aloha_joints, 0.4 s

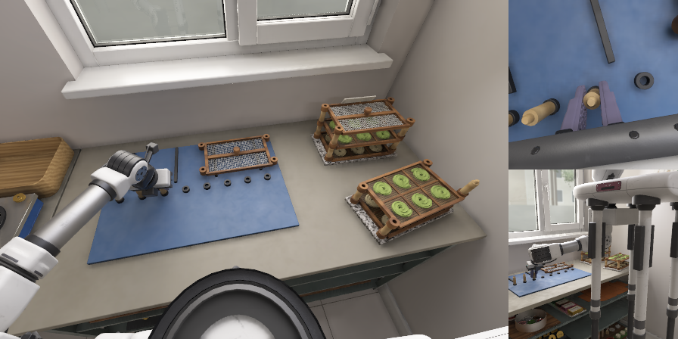R joints -87 84 100 115 111 62 151, 714 206 804, 41 -3 -91, -6 -100 0, 17. Torso joints 615. Base. Head -10 50. Camera 246 -13 1402, 63 -11 -77, -18 -98 0
[-1.515, 1.470, 1.741, 2.005, 1.933, 1.085, 2.635, 0.15, 0.615, 0.000, 0.000, 0.000, -0.176, 0.878]

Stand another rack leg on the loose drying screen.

[-1.513, 1.502, 1.704, 2.029, 1.891, 1.108, 2.629, 0.11, 0.615, 0.000, 0.000, 0.000, -0.175, 0.878]
